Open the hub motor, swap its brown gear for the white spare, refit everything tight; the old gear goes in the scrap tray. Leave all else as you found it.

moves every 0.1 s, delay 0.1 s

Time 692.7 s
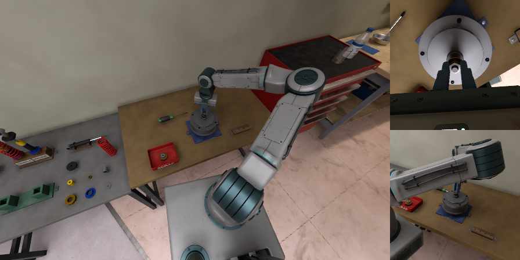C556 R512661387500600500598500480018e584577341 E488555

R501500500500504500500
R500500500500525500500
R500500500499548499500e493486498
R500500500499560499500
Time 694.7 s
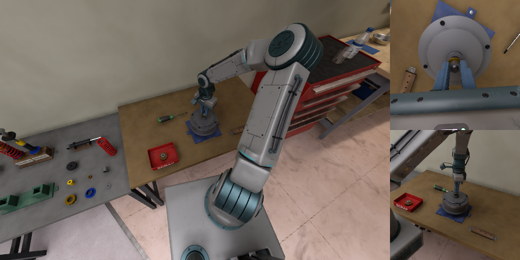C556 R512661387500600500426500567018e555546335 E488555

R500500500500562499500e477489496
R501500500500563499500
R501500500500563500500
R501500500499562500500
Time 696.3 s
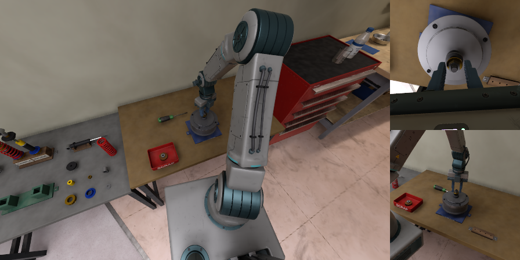C556 R512661387500600500574500568032e533538331 E488555

R500500499500442500500
R501500500500439500500e523505504
R500500500500439500500
R500500500500439501500
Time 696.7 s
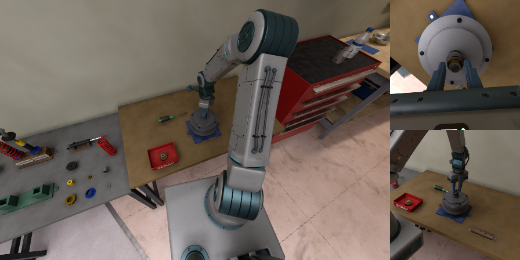C556 R512661386500600500508500600032e538539332 E488555

R500500500500439501500e524509503
R500500500501439500500
R500500500501439500500e524511504
R500500500500439500500
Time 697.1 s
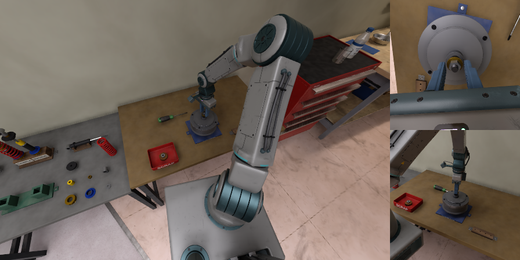C556 R512661387500600500429500570032e548542334 E488555

R501500501500440501500
R500500500500440501500e523514504
R500500499500439500500
R500500500501439500500e523517505
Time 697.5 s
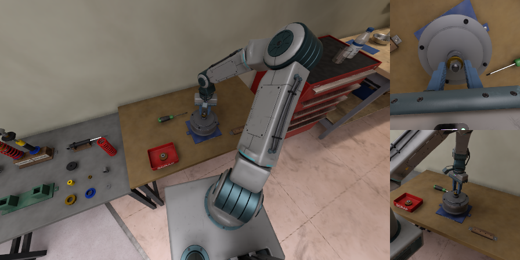C556 R512661387500600500400500491032e558547335 E488555

R500500501501439500500
R500500500500439500500
R500500500500439500500e520519504
R500500500500440501500
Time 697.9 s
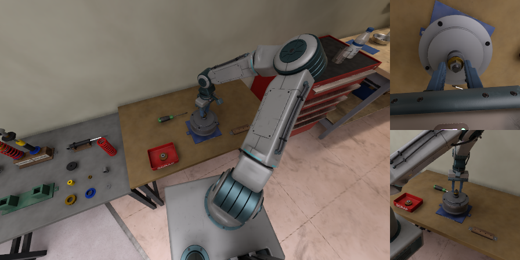C556 R512661387500600500443500418032e566554337 E488555

R501501500501440501500
R500500500501439500500e517519503
R499500499501439500500
R500500500501439500500
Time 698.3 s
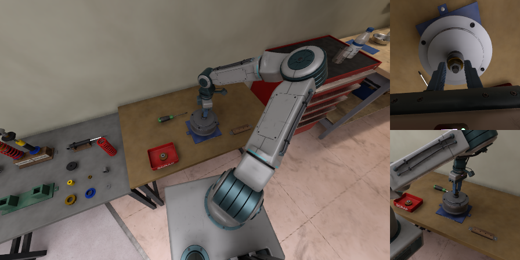C556 R512661387500600500526500404032e574562339 E488555

R501501500501439500500e514520503
R500500500500443500500
R500500500500463500500
hold
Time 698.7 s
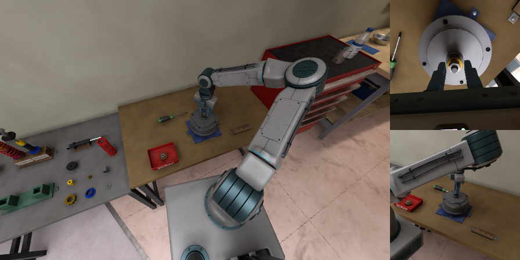C556 R513661387500600500590500456032e580570340 E488555

hold
hold
R500500500500500500468
R500500500
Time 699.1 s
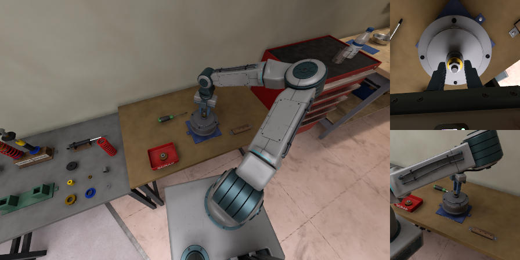C556 R512661387500600500595500468032e580571340 E488555

hold
hold
R501500500500504500500
R500500500500524500500e497495499
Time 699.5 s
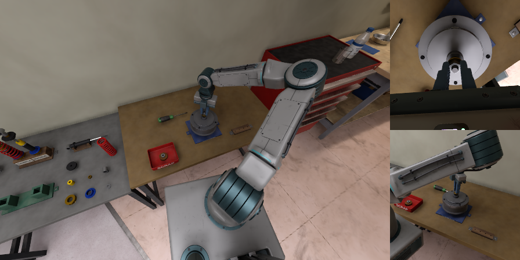C556 R512661387500600500595500468018e580571340 E488555

R500500500499547500500
R500500500499559500500
R500500500499561500500e487482497
R500500500499561500500
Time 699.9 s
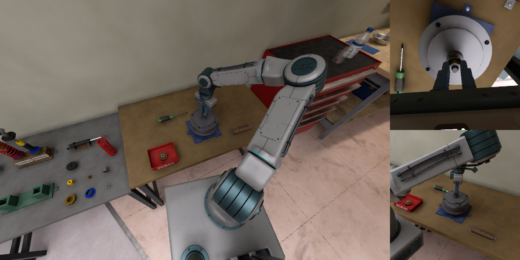C556 R512661387500600500565500424018e577566339 E488555

R500500500499561499500e485482498
R500500500499561499500
R500500500499561499500e482482497
R500500500499561499500
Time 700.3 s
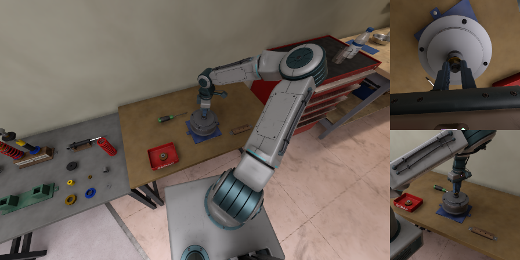C556 R512661387500600500483500401018e571558338 E488555

R500500500499562500500e480483497
R500500501499562500500
R500500501499561500500e479485497
R500500501499561500500
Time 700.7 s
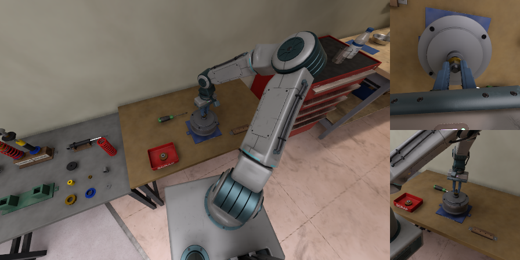C556 R512661387500600500413500450018e562551337 E488555

R500500501499561499500e478487496
R500500501499561499500
R500500501500561499500
R500500501500561499500e477489496
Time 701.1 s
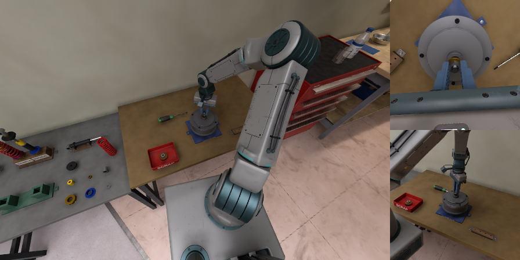C556 R512661386500600499406500535018e553545335 E488555

R500501501500561499500
R501501500500561500500
R501500500500558500500e480492497
R501500500500538499500
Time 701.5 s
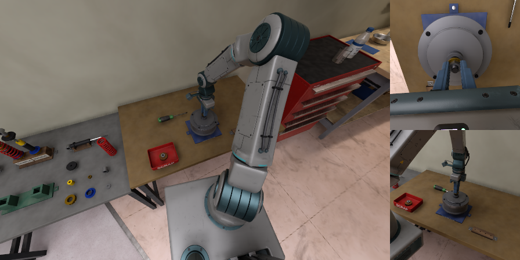C556 R512661387500600500466500594018e543541333 E488555

hold
R500500500500504500500
hold
R500500500500501500540
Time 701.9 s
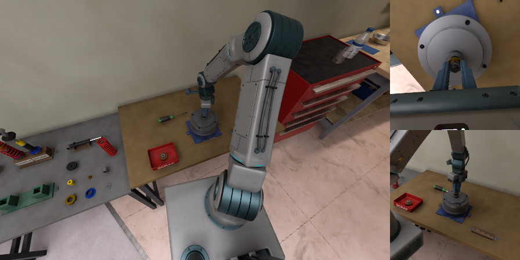C556 R512661386500600500498500600019e540540333 E488555

R500500500500501500540
R500500500500501500540
R500500500500501500525
hold
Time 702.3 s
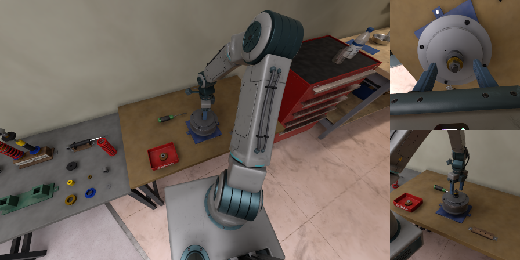C556 R512661386500600500499500600064e540540333 E488555

hold
R500499500
R500493500
R500484500
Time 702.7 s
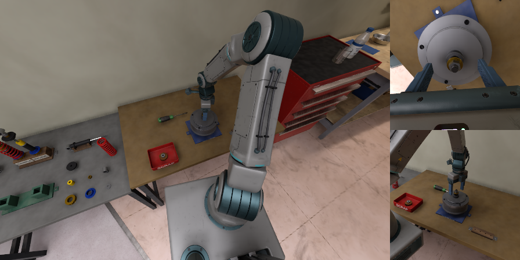C556 R512661386500600500499500600080e540540333 E488555

R500470498
R501459495
R502453488
R503453481e501476461
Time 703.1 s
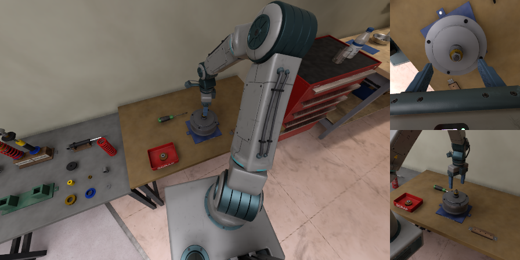C556 R512648385500600500499500600080e540534326 E488555

R503457475
R504462472
R504472471
R503482473
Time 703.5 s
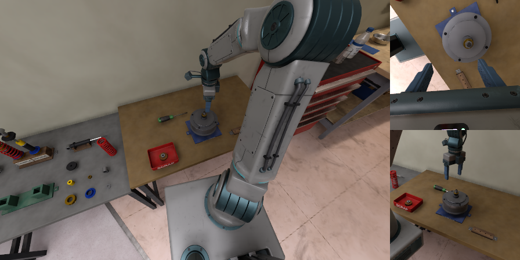C556 R514631374500600501499499600080e539524308 E488555

R503494480
R502502487
R501504494
hold
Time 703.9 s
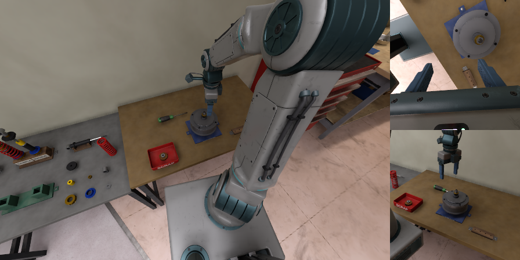C556 R515629367500600500499500600080e536520298 E488555

hold
hold
hold
hold
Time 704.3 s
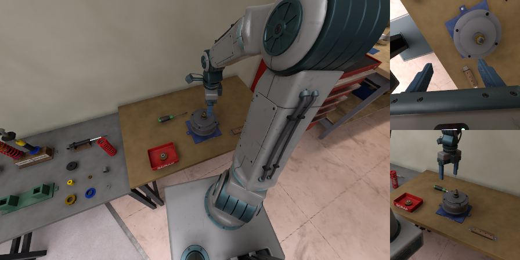C556 R515629367500600500499500600080e536520298 E488555

hold
hold
hold
hold
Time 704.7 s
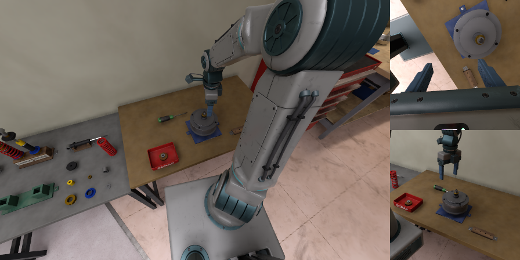C556 R515629367500600500499500600080e536520298 E488555

done
